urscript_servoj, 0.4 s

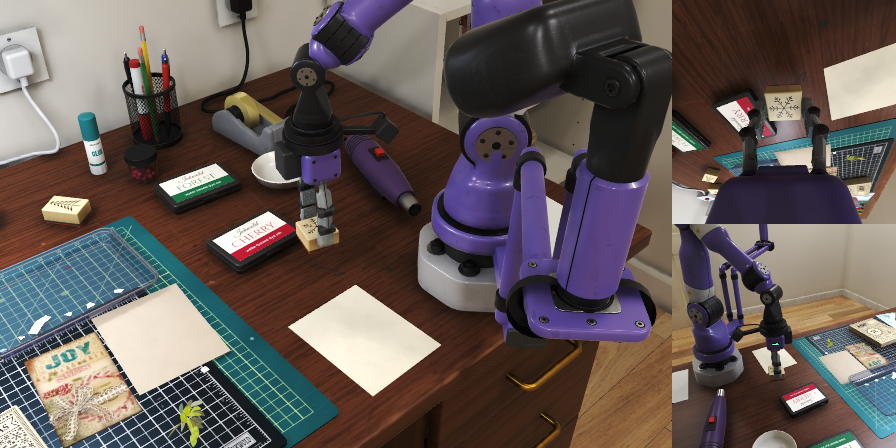R joints 2 -3 140 0 43 -31, 199 -6 63, 0 0 -100, -49 87 0, 41. Camera 109 714 600, 7 -80 -60, -100 -8 -1
servoj([0.0282, -0.0472, 2.4493, 0.0027, 0.7438, -0.5417])
rq_move(128)

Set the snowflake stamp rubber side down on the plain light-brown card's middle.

servoj([-0.1998, 0.2128, 2.0896, 0.0028, 0.8457, -0.3142])
rq_move(159)
